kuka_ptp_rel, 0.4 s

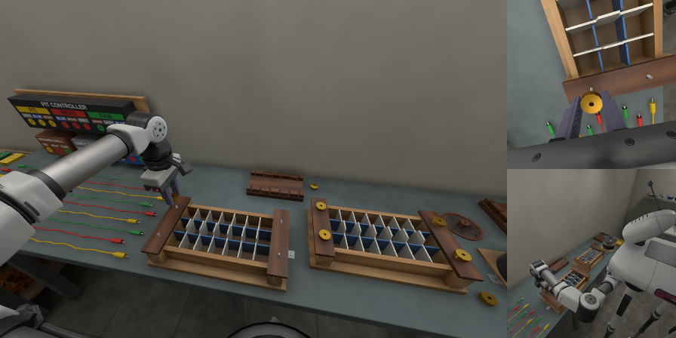R joints -97 109 86 104 71 89 -98, 595 326 988, 0 0 -100, -100 0 0, 29. Torso joints 606. Base. Camera 254 16 1409, 77 15 -63, 19 -98 0

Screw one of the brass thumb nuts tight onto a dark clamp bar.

PTP_REL {A1 -0.01, A2 -0.25, A3 0.42, A4 -0.04, A5 0.25, A6 -0.32, A7 -0.41}
GRIP(0.0)
